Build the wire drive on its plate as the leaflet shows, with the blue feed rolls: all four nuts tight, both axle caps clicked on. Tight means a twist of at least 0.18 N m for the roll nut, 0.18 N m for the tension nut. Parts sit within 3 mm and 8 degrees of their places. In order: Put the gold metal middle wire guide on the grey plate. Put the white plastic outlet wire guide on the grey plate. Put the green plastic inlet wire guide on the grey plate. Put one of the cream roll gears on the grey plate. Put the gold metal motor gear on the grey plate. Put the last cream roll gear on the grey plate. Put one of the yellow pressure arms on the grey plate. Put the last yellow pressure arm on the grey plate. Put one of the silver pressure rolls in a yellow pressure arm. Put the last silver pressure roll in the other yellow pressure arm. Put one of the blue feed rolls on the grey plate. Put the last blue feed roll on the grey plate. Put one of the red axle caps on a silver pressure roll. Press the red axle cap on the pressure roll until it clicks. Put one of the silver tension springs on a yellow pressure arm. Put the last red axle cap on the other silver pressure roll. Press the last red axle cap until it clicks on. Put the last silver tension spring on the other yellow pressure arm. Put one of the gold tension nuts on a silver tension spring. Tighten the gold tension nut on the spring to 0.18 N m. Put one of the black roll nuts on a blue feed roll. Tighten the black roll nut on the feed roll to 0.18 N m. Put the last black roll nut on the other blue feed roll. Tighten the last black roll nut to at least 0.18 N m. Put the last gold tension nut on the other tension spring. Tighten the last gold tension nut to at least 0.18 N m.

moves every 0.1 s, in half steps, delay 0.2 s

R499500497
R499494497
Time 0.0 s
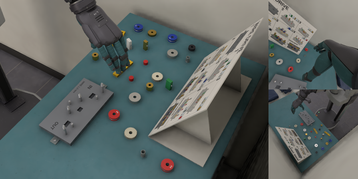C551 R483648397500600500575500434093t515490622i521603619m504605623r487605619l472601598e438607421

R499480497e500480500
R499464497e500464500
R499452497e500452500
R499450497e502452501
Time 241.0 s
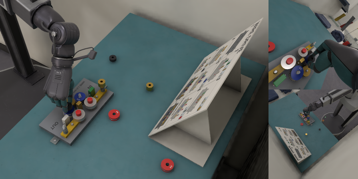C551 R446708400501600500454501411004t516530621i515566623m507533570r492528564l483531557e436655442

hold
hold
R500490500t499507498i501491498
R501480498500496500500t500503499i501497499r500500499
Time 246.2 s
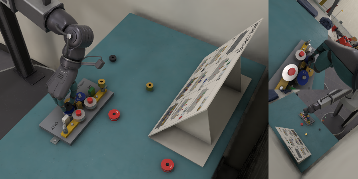C551 R447708400501600500442500418003t515531622i515567623m507532570r492528564l483531557e440655440

R498486499t500501500i500499500m500499501r500500501l500500501
R499484497500488500500t500500499i500500499m500499501
R501490498500468500500t500500499
R501498498500440500500t500499500i500501500
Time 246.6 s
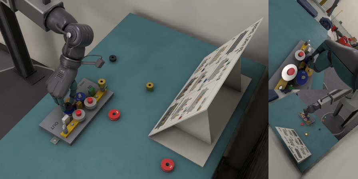C551 R447706400500600500445500417004t516530622i515567623m507532571r492528565l483531557e439653441

R500502500500412500500t500494500i500504500m500500504r500500503l500500502
R498500499501396498500i500504500m500500505l500501504
R498498499501390498500m500500505
R499498497499390497500m500500505r499502505l500500507
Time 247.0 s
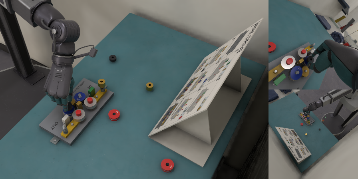C551 R447706400499600501509502400010t516526622i515571623m507532575r492529568l482531559e425652444

R499500497499394497500m499503508r499502506l500500505
R497500496499396497500l500499506
R497500496499396497500i500499500m500502504r500501503l500500505
R500500496502394497500m500501503r500501503l500500504
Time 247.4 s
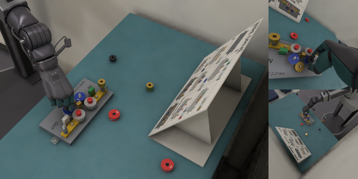C551 R446706400498600500569502428013t516525622i515572623m506534582r491530574l482531565e410652437

R502500497504392497500m500501503r500501503
R502500497502390497500l500501502
R502500497502390497500t499499500m500501502l500501502
R501500498503388499500m500501502
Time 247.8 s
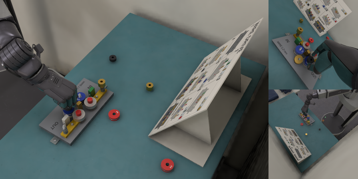C551 R446706400499600498600501507013t516525622i515571623m506535585r491532578l482531569e406652419

R501500498503388499500
R501500498504390500500m500501501
R501502498503390502500
R501504498502406501500t500502500i500498500
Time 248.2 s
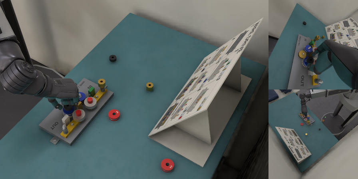C551 R446705400500600498572501570014t515524622i515571623m506536587r491532578l482532570e416653400

R501512498502446501500t500506500i500495500
R503516499t500509500i500492499
Rt500511500i501490499
R500504500502500501500t501505498i501495499m500500499r500499499
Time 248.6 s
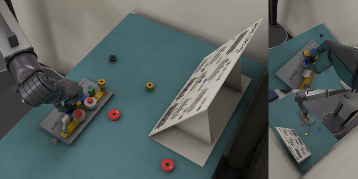C551 R447707400501600499535501594010t515527622i515567623m506536587r491532578l482532570e426655394

Rt501511496i501489498m500498496r500499496l501500497
R500502500502508501500t502517493i502483496l502499496
R501502498502530501500m500498496r500499496
R501502498500556500500t502520493i503482495m500498496r500499496l502500496
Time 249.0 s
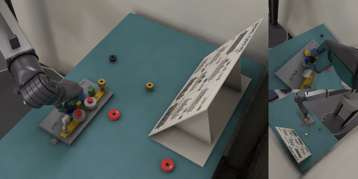C551 R447708400500600500539500592007t515528622i515565623m506535584r491531575l482531567e426655394

R498500499500582500500m500498496r500499496l502500496
R498500499500600500500m500499496r500499496
R498500499500610500500t505519494m500499496r500499496l501499496
R500500500498610499500m500499496r500499496l500499496
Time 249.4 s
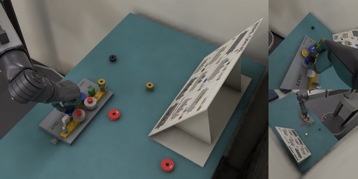C551 R447708400499600500580501560005t512529621i516565622m506533580r492530572l484531562e414655401

R500500500498610499500t506518494m500499496r500499496
R500500500497610501500m500499496r500499496l500500498
R498500499497612501500t506518494m500499496r500500496l500501499
R499500502497610501500
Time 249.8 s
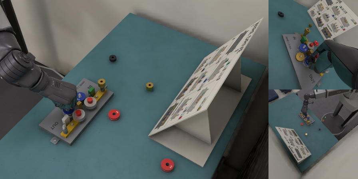C551 R447708400499600501597502475004t513530621i516566623m507532574r492528567l483530558e406654421

R499498502498604499500m500500497r500500497l500501499
R500498500497600501500
R502500501497602501500t505516494r500500497
R502500501497604501500m500501498
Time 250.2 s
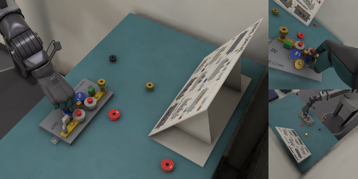C551 R446708400500600502553502415003t515530621i516566623m507532571r492528565l483531556e411654438

R502500501499608502500
R501500498498610503500
R501500498500610504500
R501500498500604504500
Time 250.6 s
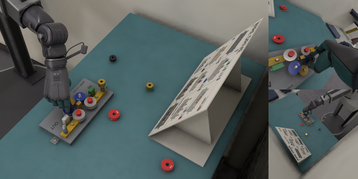C551 R446708400501600501488501401004t516531621i516566623m507533570r492529564l483531556e427654444

R501500498500566504500
R501498498501526503500
R500498500
hold
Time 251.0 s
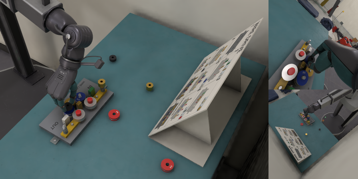C551 R447708400501600501442501418004t516530621i516566623m507533570r492529564l483531556e440655440

Rt502513496i502485497
R500492500t500504499i500495499r500500499
R500484500500496500500t500499500i500501500r500500499
R501486498500478500500r499500500
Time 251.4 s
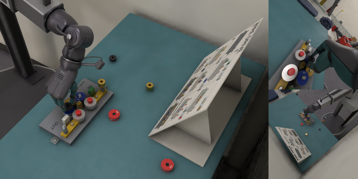C551 R446707400500600501442501418005t516530622i516567623m507533570r492529564l483531556e440654440

R501492498500454500500t500499500r499500500
R500498500500426500500t500498500i500501500r500500499
R498500499501404498500t500498500i500502500r500500499
R498500499499392497500
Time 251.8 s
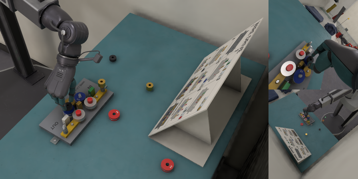C551 R447706400499600501470501405006t516529621i516568623m507533570r492528565l483531556e433653443

R499500497499390497500t500498500m500500502r500500501l500500502
R499500497499392497500t499497500m500500506r500500505l499501505
R497500496499394497500i499501500m500501505r500499505l500500508
R497500496499396497500m500502510r500502508l501499507
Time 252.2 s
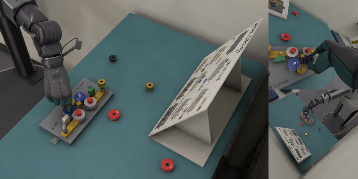C551 R447706400498600501546502411009t516527621i516569623m507532572r492528566l482531558e415652441

R500500496501396498500m500502507r500501505l500500507
R500500496502394497500i500501500m500501505r500501504l500501504
R502500497502390497500m500501503r499501503l499502504
R501500498502388497500m500501503l500501502
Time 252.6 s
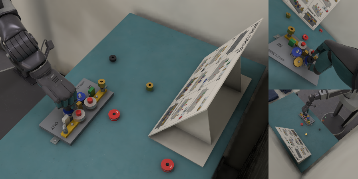C551 R446706400498600499597502477012t515525621i515571623m507534581r492529574l482531566e406652426

R501500498503388499500r500501502l500501502
R500500496503390499500m499501503r500501502l500500502
R502500497504390500500m499501503
R501500498504390500500l500500502
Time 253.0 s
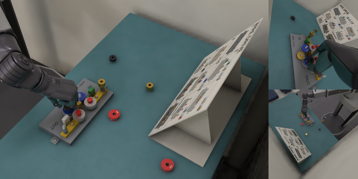C551 R446706400500600498584501554013t515525621i515571623m506535584r492531577l482532569e411653406

R501502498503392502500i500502500m500501502
R501508498502424501500t500503500i500498500
R501516498t500507501i500494500
R500514500t500510501i500491500
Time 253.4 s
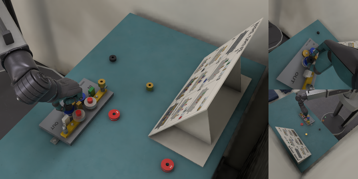C551 R447707400501600499536501593013t515526621i515571623m506536586r491531578l482532570e425654394

Rt500499500i501490499
R500502500t500503499i500498500
Rt501511496i501493499m500499498r500499497l501500498
R501502498502516501500t502519493i502488497m500498496r500499496l502499496
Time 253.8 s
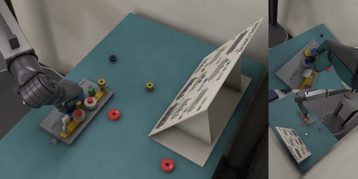C551 R446708400500600499536501593010t515526622i515566623m506536586r491531578l482532570e426655394

R501500498502540501500t502513496i501492498m500498496r500499496
R500500500500570500500m500498496r500499496l502500496
R500500500498594499500t502512496i501489498m500498496r500499496l501500496
R500500500500606500500t502514495i502487497m500499496r500499496
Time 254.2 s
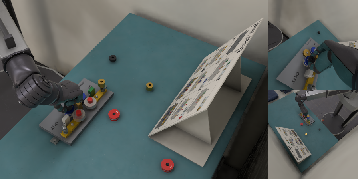C551 R446708400499600500560501580007t515528622i516566623m506534582r492530574l483531566e420655397

R500498500500610500500t502516495i502485497m501499496r500499496l501499496
R500498500498612499500t502518494i502483496m501499496r500499496l501500496
R500500500498612499500m500499496r500499496l501500496
R500500500498610499500m500499496r500499496l500500497
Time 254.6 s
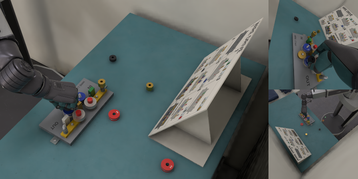C551 R446708400499600501600501504005t515529622i515566623m507533577r492529569l484531560e407655413

R500498500497610501500t503517494m500499496r500500496l500500498
R500498500497606501500
R500498500497602501500i503482496m500500497r500500497
R500498500497602501500
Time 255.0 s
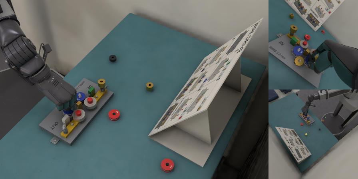C551 R446708400499600502574502433004t515530621i515567623m507532573r492528566l483531557e408654433

R502500501497604501500
R501500498499606502500t501515495m500500498r500501498
R501498498498608503500
R501500498498610503500
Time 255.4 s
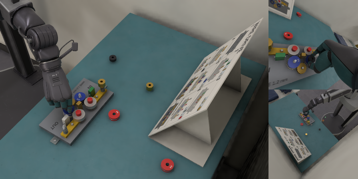C551 R446708400501600502517502402004t516530621i516567623m507532571r492528565l483531557e420654443

R501500498500610504500
R501498498501586503500
R500498500501546503500
hold
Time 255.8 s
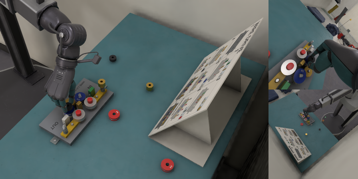C551 R447708400501600501447501415005t515530622i516567623m507532570r492529565l483531557e438655441

Rt501511497i501488498r500500498
Rt501513496i501486497
R498494499t500506498i500493499r500500499
R499488497t499500500i500499500r500500501
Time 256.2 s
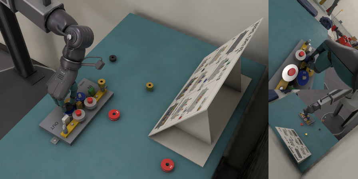C551 R447708400501600501442501419005t516530622i516567623m507532570r492529564l483531557e440655440

R501484498500488500500t500499500i501500500
R501488498500466500500i500501500
R500496500500438500500t501499500i500502500r500500499
R500500500500412500500t500496500i500503500m500500503r500500502l500500502
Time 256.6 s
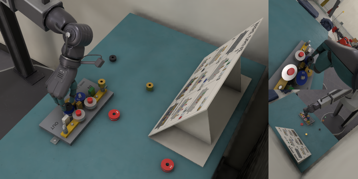C551 R447706400500600501451501413006t515529622i516567623m507532570r493529565l483531557e438653441

R498500499500396500500t500496500i500503500m500501507r499501506l499500505
R498500499499392497500i499502500l500499507
R499500497499392497500m499503510l499501509
R497498496499394497500t500499500m499502507r500501503l500501504
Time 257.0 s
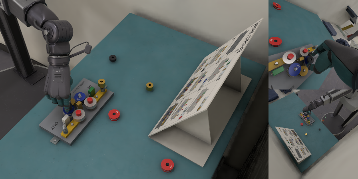C551 R447706400499600501518502402012t515525622i516570623m507533575r492529570l483531561e421652443

R497500496499396497500m499502506r500501503l500501503
R499500497501396498500m500501503r500501503l500501502
R500500496501394498500m500501503r500501503l500501502
R500500496502392497500m500501503r499501503l500501502
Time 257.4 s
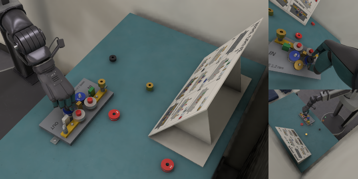C551 R446706400497600500586502450014t515524622i515571623m506535583r492531575l482532566e408652433

R502500497502390497500m500501503l500501504
R502500497504388497500r500500502
R502500497503388499500r500500501
R502500497503390499500
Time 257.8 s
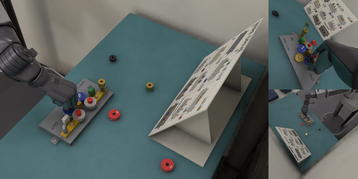C551 R446706400499600498596501527014t515524622i515571623m506536586r491531578l482533570e408653414

R501500498504390500500
R501502498503388502500
R501504498502406501500t500503500i500497500
R501512498502448501500t500506500i501493499
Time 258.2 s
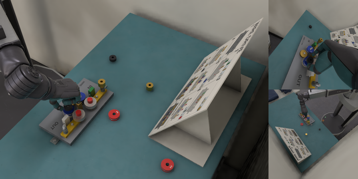C551 R447706400500600498549501587014t515524622i515571623m506536587r491531579l482533570e421653397

R500516500503482502500t500509500i501491499
Rt500510500i501495499
R501504498t500504499i500498500r500500499
Rt501510496i501491498m500499496r500499496l501499498
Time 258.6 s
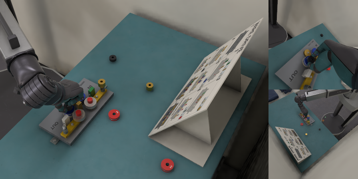C551 R446708400500600499536500593007t515529623i516566623m506536587r491531579l482533570e426655394

R500502500500508500500t502516493i502484496m500498496l501499496
R500502500500528500500i503483496m500498496r500499496l502499496
R501502498500556500500t502518494i503483496m500498496r500499496l502500496
R501500498500584500500m500498496r500499496l502500496
